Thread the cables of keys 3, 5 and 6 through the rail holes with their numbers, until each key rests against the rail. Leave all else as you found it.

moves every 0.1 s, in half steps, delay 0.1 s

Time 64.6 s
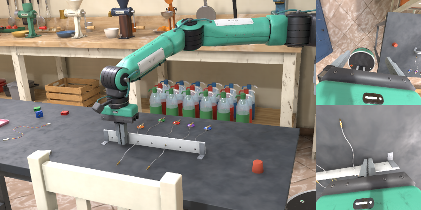C519 R464625516500600500409500541003e526550584 L601570443500600500414500551110e693528437

R499496490496500503500
R490496470485500508500
R480496449474500511500
R472498432468500514500e503512480
R469498425463500517500e499514478
R468496421461500517500e501518474
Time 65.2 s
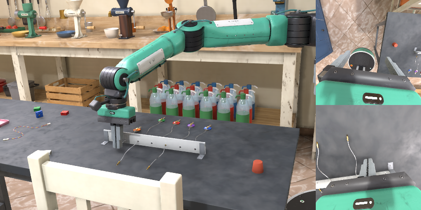C519 R459625505492598481409500541003e526552582 L601570443500600500414500551110e693528437

R471496430468500516500
R476496438476500513500
R482496451483500508500
R488496468
R496498483498500502500
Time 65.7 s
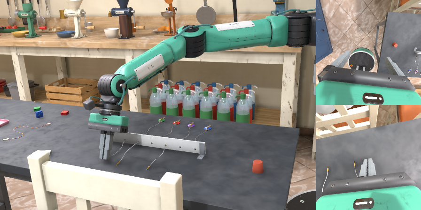C519 R452625489483590460409501541003e527557574 L601570443500600500414500551110e693528437

R501502496
R504502502
hold
hold
hold
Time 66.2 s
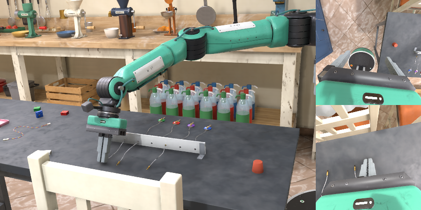C519 R451626488482590460409500541003e527557574 L601570444500600500414500551110e693528437

hold
hold
hold
hold
hold
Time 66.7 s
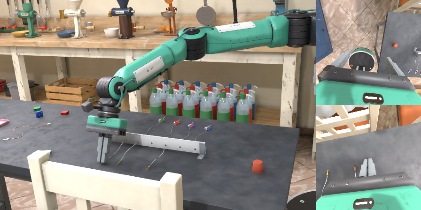C519 R451626488482590460409500541003e527557574 L601570443500600500414500551110e693528437

hold
hold
R504496501500500500527
hold
hold
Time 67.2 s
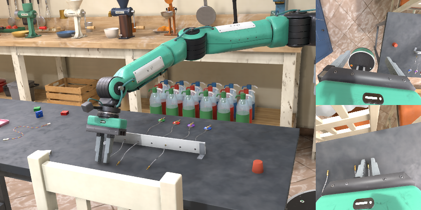C519 R451626488483590460409500541030e527557573 L601570443500600500414500551110e693528437

hold
R504488502
R503470504
R507444511
R513418524
